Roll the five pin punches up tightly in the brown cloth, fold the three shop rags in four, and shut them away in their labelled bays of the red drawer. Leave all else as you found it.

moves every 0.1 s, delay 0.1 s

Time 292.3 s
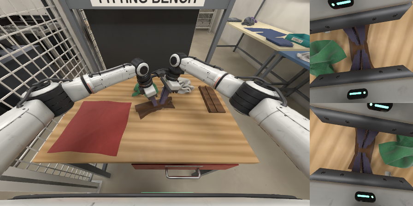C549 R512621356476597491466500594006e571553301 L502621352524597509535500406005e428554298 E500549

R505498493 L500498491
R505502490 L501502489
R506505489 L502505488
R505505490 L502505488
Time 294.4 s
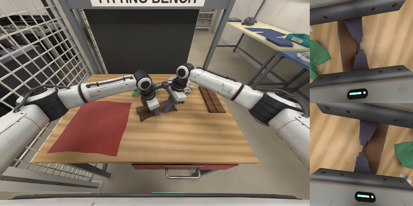C549 R518626342476597492466500594000e588559295 L506626337524597509535500406000e424557296 E500549

R507501483 L506501483
R506501483 L506501483
R506501483 L506501483
R507501483 L506501483e499499500
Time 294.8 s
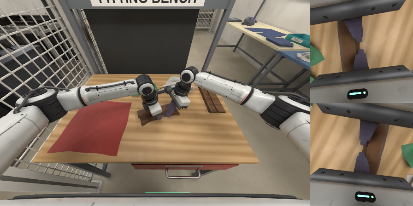C549 R521626335476597491466500594000e595560292 L509626330524597509535500406000e423558296 E500549

R506501483 L506501483
R506501483 L506501483
R506501483 L506501483
R506501483 L506501483
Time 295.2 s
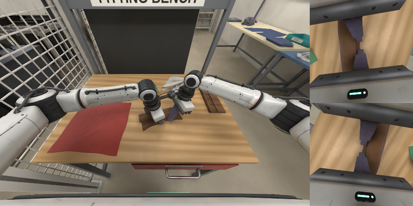C549 R524626327476597491466500594000e601560289 L511626323524597509535500406000e423558296 E500549

R506501483 L507501483
R507501484 L507501483
R506500485 L506500484
R503496490 L504496490
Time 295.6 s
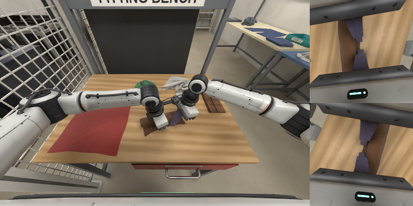C549 R527626320476597491466500594000e606561285 L514626315524597509535500406000e424559296 E500549

R499491496 L502491497
R498488500 L501488501
R498488501 L501489502
R496492506 L500492507
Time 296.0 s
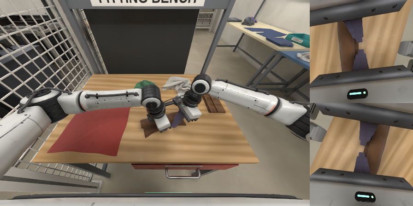C549 R527623317476597491466500594000e608560285 L515623313524597509535500406000e425558296 E500549

R493497512 L498496513
R493499514e490497508 L496499516
R494499513e490496508 L496499515
R496500508e495498504 L498499510
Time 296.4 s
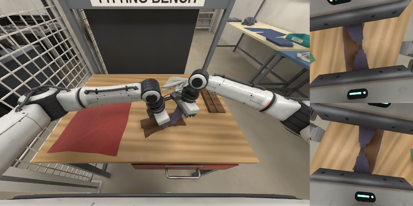C549 R525621321476597491466501594000e604559287 L514621317524597508535500406000e425557296 E500549

hold
L500500500
hold
R500500501
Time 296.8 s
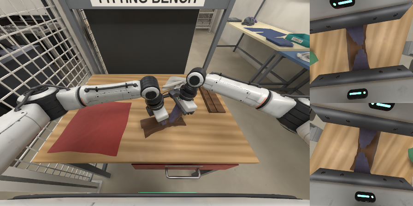C549 R524621323476597491466501594000e603558289 L514621320524597509535500406000e425557297 E500549

R499500503500501500500 L498501503500501500500
R498501504500503500500 L497501505500503500500
R497501505500504500500 L496501506500504499500
R497501504500503500500 L496501505500504499500
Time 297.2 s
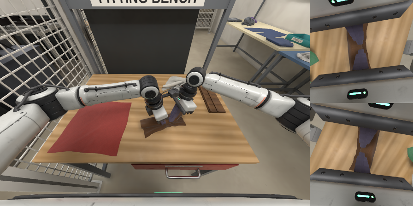C549 R523621324476597491467501595000e602558289 L513621321524597508533500405000e424557296 E500549

R498502503500502500500 L497503503500502500500
R499503501 L499503501
R500504500 L500504500
R500504500 L500503500
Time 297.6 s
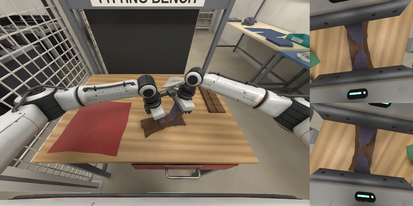C549 R522622326476597492471501596000e601559290 L512622322525597507529499404000e423557296 E500549

R501504500 L500502501
hold
R501503499500500500500
hold
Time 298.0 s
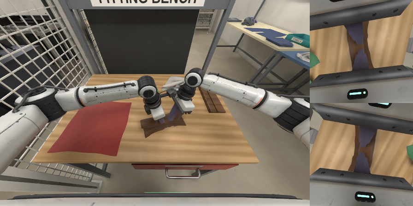C549 R522622326475597492471500596000e601559289 L512623323525597507529500404000e423557296 E500549

hold
hold
hold
hold
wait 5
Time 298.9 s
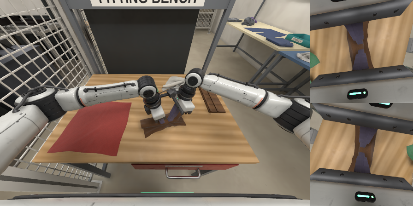C549 R522623326475597492471500596000e601559289 L512623323525597507529500404000e423557296 E500549

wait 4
R500502500 L501501501
R500502501 L502502502
R499502504 L500501505
R498502507 L498501508
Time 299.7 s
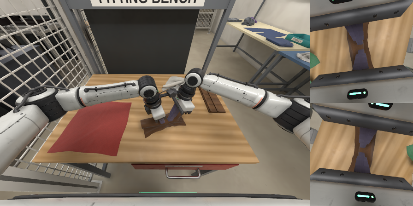C549 R522623326475597492471500596000e601559289 L512623323525597507529500404000e424557296 E500549

R498501509 L497502510
R497501510 L497502510
R497501509 L497501509
R498500509 L497501509
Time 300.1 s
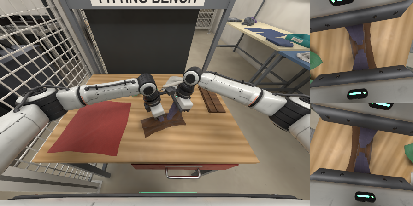C549 R521623329475597492471501596000e598559291 L511623326525597507529500404000e424557296 E500549

R497500510 L497501510
R497500510 L497501510
R497500509 L497501509e501495502
R497500509 L497501509
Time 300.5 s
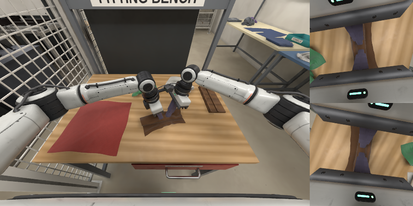C549 R520623333476597492471501596000e596559293 L510623330525597507529499404000e424557296 E500549

R497501509 L497501509
R498501509 L498501509
L499502506
hold
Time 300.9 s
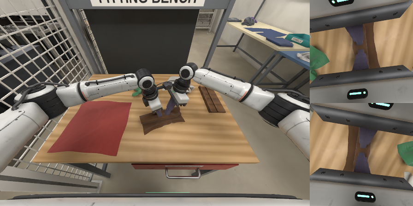C549 R519623337475597492471501596000e593558294 L509623334525597507529499404000e424555297 E500549

R500501501
hold
hold
hold
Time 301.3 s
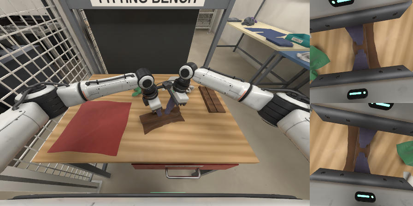C549 R519623338475597492471500596000e592558294 L509623335525597507529500404000e424555297 E500549

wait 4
R500498500500500500510 L499498500500500500510
R501495499 L499495499
R501493498 L500493498
R501494497501500501515 L501494497502500501515
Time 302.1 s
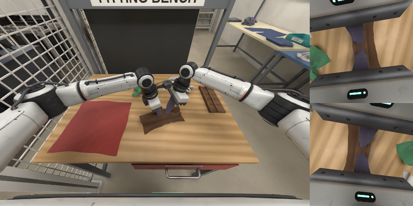C549 R519622337475597492471500596000e593558294 L509622334525597507529499404000e424555297 E500549

R502499496507500502500 L501498495507500503500
R503504494514500504504 L502503493513500504505
R503505492516500505500 L503504491516500505500
R503504491516500505505e529504479 L503504491517500505505
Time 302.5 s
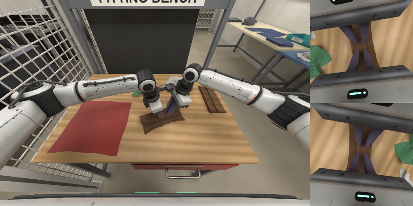C549 R520621335472596503471489595019e600559290 L509621332521596518529511405019e423554297 E500549

R502504491517500505500 L503504492517500505500
R502504492515500505500 L502504492515500504500
R501504495509500503500 L502504494509500502500
R500504499 L501505498503500501500
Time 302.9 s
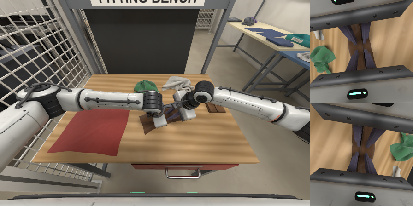C549 R521623332465590526473464589024e612561281 L510622328514590541527536411024e426555298 E500549

R499505500 L499505500
R500505500 L500504501
L500503500
R501503500499500500503 L500502499499500500503
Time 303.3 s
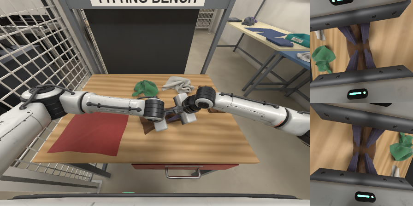C549 R521624331464589529473461588024e613563279 L511624328514589544527539412024e427556297 E500549

R501503499498500499500 L500502499498500499500
R501503498496500499505 L500502499497500499505
R501503498495500499500 L500502498496500499500
R501503497495500498506 L501502498495500499504
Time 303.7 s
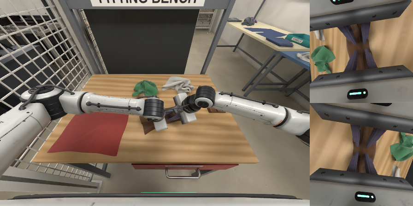C549 R521624331464589527473462589027e612562280 L511624328514589543528538412029e426556297 E500549

R501503497496500498500 L501502497495500499500
R501503497496500499504 L500502497496500499505
R501503496496500499500 L501502497496501499500
R502503496496500498506 L501503497496501499505
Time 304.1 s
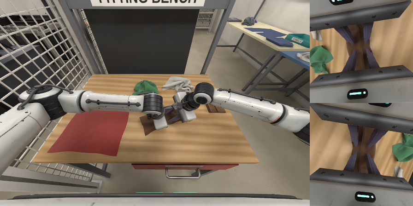C549 R521624331466591522473468591036e611562281 L511624327516591537528532410037e426556297 E500549

R502503496495499498500 L501502497496500499500
R502503496495499499506 L500503496496500499506
R501503496496500499500 L501502496496500499500
R501503496496500499508 L501502496496500499509
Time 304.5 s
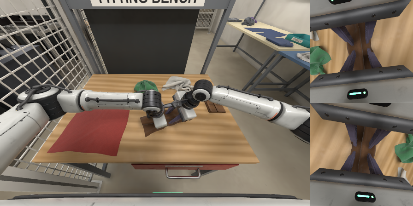C549 R522624330467593517472474592047e610561283 L511624326518593532528527408046e425556297 E500549

R502503495496500499500 L501502495496500499500
R502503495496500498508 L501503495496500499507
R502503494496500498500 L501503495496500499500
R502503495497500499500 L501503495496500500500
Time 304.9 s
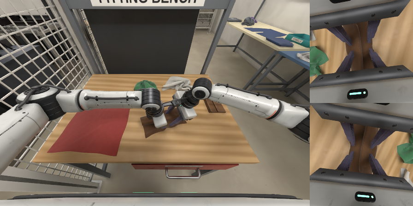C549 R522624328469594512471478593061e609561284 L512624325519594528529522407061e424556297 E500549

R502503496
hold
hold
hold
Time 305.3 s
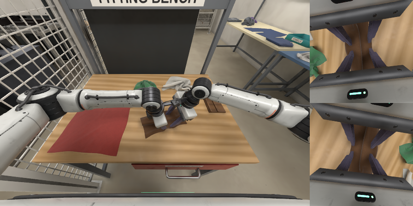C549 R522624327469595511471480594062e609561284 L512624324519595525529519406062e425556297 E500549

hold
R501503497498500499506 L501502497498500499506
R501503496497500499512 L501502496498500499512
R501503495497500499500 L501502496498500499500
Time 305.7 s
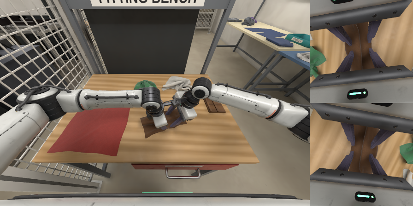C549 R522624327470595510471481594062e609561284 L512624323520595525529519406062e424556297 E500549

R502503495497500499518 L501503496497500500518
R502503495497500499500 L501503496497500500500
R502503496498500499506 L501502495498501499506
R501503496498500499500 L501502495498501499500
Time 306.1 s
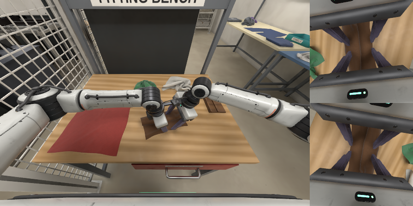C549 R523624325471595507472484595085e608560284 L512624322520595522529516406085e425557297 E500549

R501503495498499499507 L501502496498500500506
R502502495 L502502496
R502503495499500500506 L502502496499500500507
R502503495498500500500 L501502495
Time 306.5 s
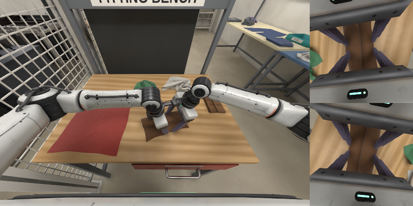C549 R523624324471596505471486595097e608560284 L513624320521596520529514405097e424557296 E500549

R502503495 L501502496499500500500
R501503497499500499500 L500502497
R501502498 L500501498
R501496498 L500495499e500493502
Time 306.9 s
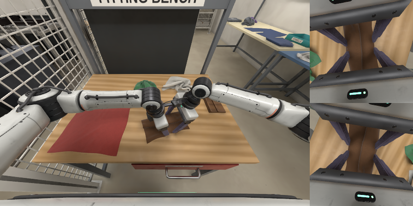C549 R524624323471596505471487595098e609560284 L513624319521596520529513405098e425557296 E500549

R501490498 L500490499
R500491500 L500491499
hold
hold
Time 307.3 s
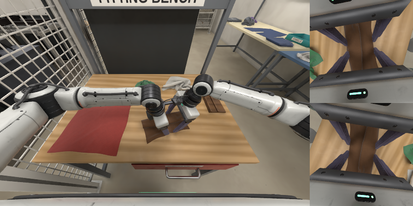C549 R524622322472596504471488595098e609559284 L513621319521596519529513405098e424555297 E500549

hold
R502500499504500501470 L503501499504500501470
R505501498508500503460 L506501499508500502460
R506502497509500503460 L507500498509500503460
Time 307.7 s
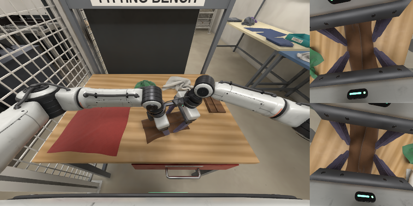C549 R525622322471595508471483594098e610559283 L514622319520595523529517406098e425555297 E500549

R505501498509500502460 L506501498509500503460
R503503499505500501465 L503503498505500501460
R501504499502500501500 L500504499501500500474
R500505500 L499505500
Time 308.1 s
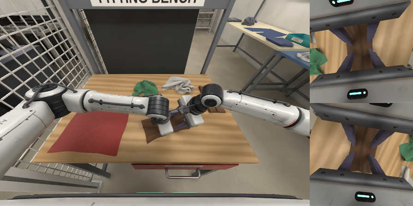C549 R526623321468593517472473592045e616560278 L516622318517593533529527408058e429555298 E500549

R500505500 L500505500
R500505500 L501505500
R500504500 L501504500
R500503500 L500503500
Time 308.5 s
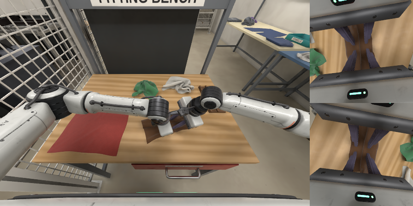C549 R526624322467593518472472592037e616561277 L516624318517593533528527408038e429556298 E500549

R500503500499500500505 L500503500500500500505
R500503499498500499500 L500503500498500500500
R500503498497500499511 L500503499497500499510
R500503498496500499500 L500503499496500499500
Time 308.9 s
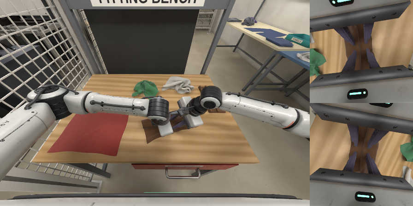C549 R526624322468593517472473592038e616561277 L516624318517593532528526408042e430556298 E500549

R501503498496500499511 L500503498496500499506
R501503497496500499500 L500503498497500499500
R501503497496500499507 L500503498497500499507
R501503498497499499500 L500503498497500500500
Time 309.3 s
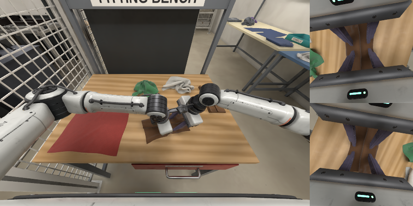C549 R526624321469594513472478593060e614561279 L516624318519594528529522407060e429556298 E500549

R501503498498499499506 L500503498497500500506
R501503498498500499500
R501503498498500499507 L500503498498500499507
R501503498498500499500
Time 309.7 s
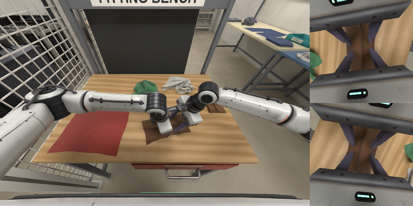C549 R526624321470595509471482594072e613561280 L516624317520595525529519406072e428557298 E500549

R501503498498500499506 L500503498498500500505
R501503498498500499500 L500503498498500500500
R501503498498500500505 L500503498498500500506
hold
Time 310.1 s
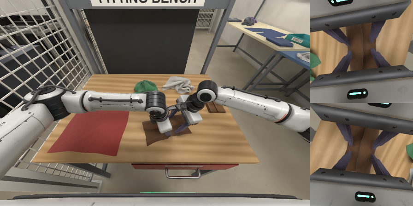C549 R526624320471595507471484594082e613560281 L516624317521595523529516406082e428557297 E500549

R501503498499500499500 L500502498498500500500
hold
R501502498 L500501499
R501495498499500500500e501494501 L500495499
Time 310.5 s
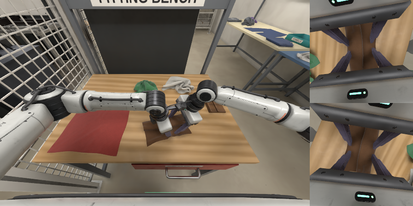C549 R527624320471596506471485595082e612560281 L516624316521596521529514406083e428557297 E500549

R501489499 L500488499
R500490500 L500490500
hold
hold
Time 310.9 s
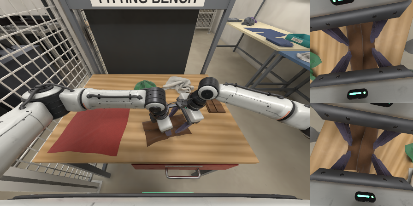C549 R527621319471596506471486595082e613558281 L516621316521596520529514405083e427556298 E500549

hold
R498500506496501499500 L499499506497501499500
R496500512492501498500 L497499512493502498500
R495500514491501497500 L495500515491502497500
R496501512492502497500 L495501513491502497500
